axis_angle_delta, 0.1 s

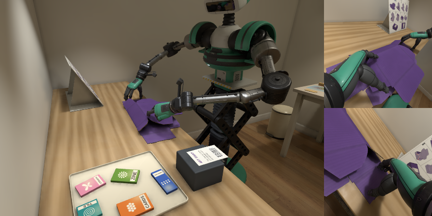R 495 -258 19, 5 1 -100, 92 39 5, 82, tips 18 -1 125, 21 96 125, 4 96 125, -12 97 122, -28 97 106. L 468 93 66, -36 -67 -65, -91 42 7, 96, tips 15 12 123, 24 -103 125, 10 -115 123, -10 -40 66, -21 -39 59. Base. Camera 857 893 475, -40 -83 -39, -90 43 1

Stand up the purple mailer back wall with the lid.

right position: 0.0 -0.3 -0.9; rotation: -0.14 -0.91 0.40 0.7; gripper: 8.3; thumb: -0.6 -0.2 -0.1; index: 0.0 0.0 0.0; middle: 0.0 0.0 0.0; ring: 0.0 0.0 0.0; little: 0.0 0.0 0.0
left position: 0.2 1.1 -0.7; rotation: -0.34 -0.17 -0.93 7.6; thumb: 0.0 -0.1 0.1; index: 0.0 -0.2 -0.1; middle: -1.0 0.3 0.0; ring: 0.0 0.0 0.0; little: 0.1 0.0 -0.1
base: 0.0 0.0 0.0
